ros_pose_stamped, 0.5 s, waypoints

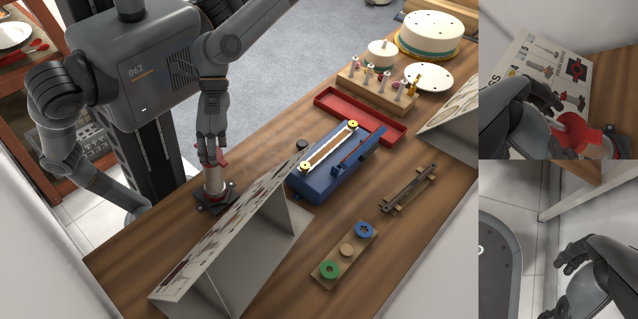R 95 -216 371, -47 5 -88, 69 -61 -39, 66, tips 16 5 124, 27 88 125, 6 88 125, -13 40 67. L 317 -27 1004, 3 1 -100, -69 72 -1, 57, tips 17 -9 124, 27 -83 125, 6 -83 125, -14 -42 57. Base. Camera 764 -356 1621, -47 44 -77, 70 71 -2
right_pose: {position: {x: 0.0950, y: -0.2161, z: 0.3712}, orientation: {x: -0.873, y: -0.424, z: 0.205, w: 0.126}}
right_gripper: {position: 0.0665}
right_thumb: {thumb_x: 0.0163, thumb_y: 0.0052, thumb_z: 0.1235}
right_index: {index_x: 0.0273, index_y: 0.0880, index_z: 0.1246}
right_middle: {middle_x: 0.0056, middle_y: 0.0883, middle_z: 0.1246}
right_ring: {ring_x: -0.0131, ring_y: 0.0404, ring_z: 0.0665}
left_pose: {position: {x: 0.3171, y: -0.0266, z: 1.0036}, orientation: {x: -0.373, y: 0.928, z: -0.001, w: 0.015}}
left_gripper: {position: 0.0570}
left_thumb: {thumb_x: 0.0168, thumb_y: -0.0091, thumb_z: 0.1239}
left_index: {index_x: 0.0268, index_y: -0.0827, index_z: 0.1250}
left_middle: {middle_x: 0.0056, middle_y: -0.0825, middle_z: 0.1250}
left_ring: {ring_x: -0.0135, ring_y: -0.0423, ring_z: 0.0566}
base: {forward: 0.0000, left: 0.0000, turn_left: 0.000}

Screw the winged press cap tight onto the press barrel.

right_pose: {position: {x: 0.0957, y: -0.2160, z: 0.3712}, orientation: {x: -0.873, y: -0.424, z: 0.205, w: 0.127}}
right_gripper: {position: 0.0666}
right_thumb: {thumb_x: 0.0163, thumb_y: 0.0053, thumb_z: 0.1235}
right_index: {index_x: 0.0278, index_y: 0.0881, index_z: 0.1246}
right_middle: {middle_x: 0.0056, middle_y: 0.0884, middle_z: 0.1246}
right_ring: {ring_x: -0.0132, ring_y: 0.0404, ring_z: 0.0666}
left_pose: {position: {x: 0.3172, y: -0.0276, z: 1.0069}, orientation: {x: -0.780, y: 0.626, z: 0.004, w: 0.014}}
left_gripper: {position: 0.0670}
left_thumb: {thumb_x: 0.0168, thumb_y: -0.0044, thumb_z: 0.1239}
left_index: {index_x: 0.0277, index_y: -0.0884, index_z: 0.1250}
left_middle: {middle_x: 0.0056, middle_y: -0.0882, middle_z: 0.1250}
left_ring: {ring_x: -0.0133, ring_y: -0.0400, ring_z: 0.0655}
base: {forward: -0.0002, left: 0.0000, turn_left: 0.000}
